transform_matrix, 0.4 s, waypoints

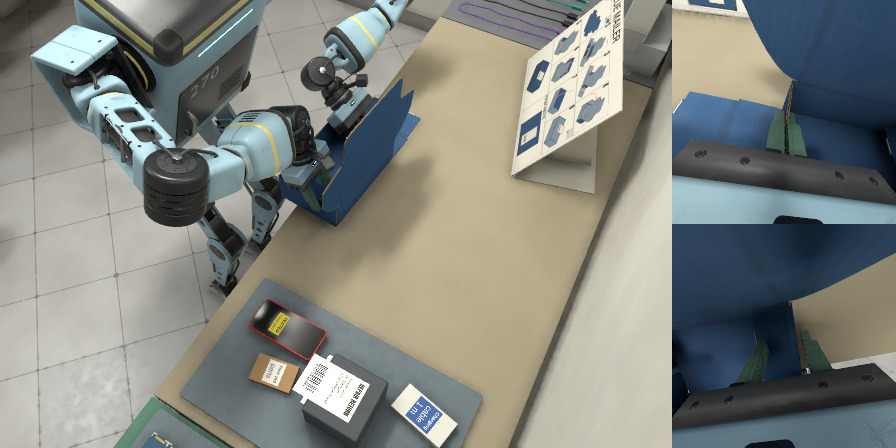R 423 -75 63, 33 2 -94, 4 -100 0, 46. L 434 146 47, 81 0 -59, 0 -100 0, 2. Base. Camera 865 -653 1072, -31 44 -84, 83 55 -2
right matrix: 0.942 0.040 0.334 0.423 0.037 -0.999 0.016 -0.075 0.334 -0.002 -0.942 0.063; gripper: 0.046
left matrix: 0.589 -0.003 0.808 0.434 -0.003 -1.000 -0.002 0.146 0.808 -0.001 -0.589 0.047; gripper: 0.002
base: 0.000 0.000 0.000

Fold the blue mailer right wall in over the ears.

right matrix: 0.944 0.038 0.327 0.424 0.037 -0.999 0.010 -0.085 0.327 0.003 -0.945 0.034; gripper: 0.027
left matrix: 0.599 -0.003 0.801 0.435 -0.007 -1.000 0.002 0.147 0.801 -0.006 -0.599 0.038; gripper: 0.000
